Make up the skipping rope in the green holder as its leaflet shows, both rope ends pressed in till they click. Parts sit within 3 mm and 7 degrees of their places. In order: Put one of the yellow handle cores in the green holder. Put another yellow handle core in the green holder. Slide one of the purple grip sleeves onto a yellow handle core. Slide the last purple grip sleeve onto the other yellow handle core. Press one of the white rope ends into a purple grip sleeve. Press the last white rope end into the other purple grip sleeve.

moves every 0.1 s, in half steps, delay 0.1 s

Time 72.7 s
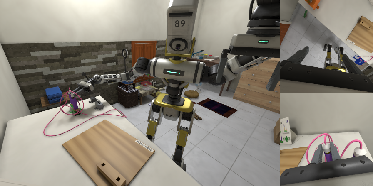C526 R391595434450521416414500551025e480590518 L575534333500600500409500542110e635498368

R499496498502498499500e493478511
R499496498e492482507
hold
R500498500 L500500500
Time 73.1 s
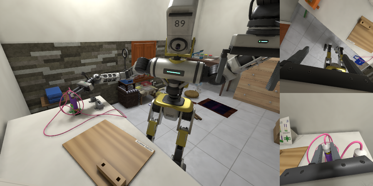C526 R391595434451523416414500551025e478586520 L575534333500600500409500542110e635498368

hold
hold
hold
R500506500
R500510500
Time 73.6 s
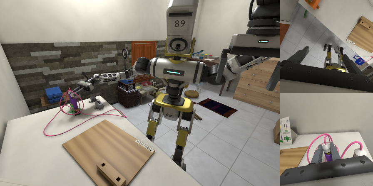C526 R391595434451522416414500551025e478586520 L575534333500600500409500542110e635498368

R500512500
R502510499e501496502
hold
R500508500
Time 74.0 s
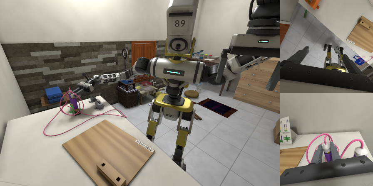C526 R391596433450522416414500551025e478587520 L575534333500600500409500542110e635498368

hold
hold
R501518502
R501528502e502502499
R500528500501500497500e499498503
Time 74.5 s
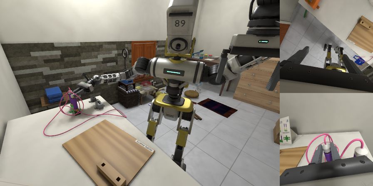C526 R391597433450521416414500551025e479587519 L575534333500600500409500542110e635498368

R500528500e497492505
R500524500
R501522502
R501520502
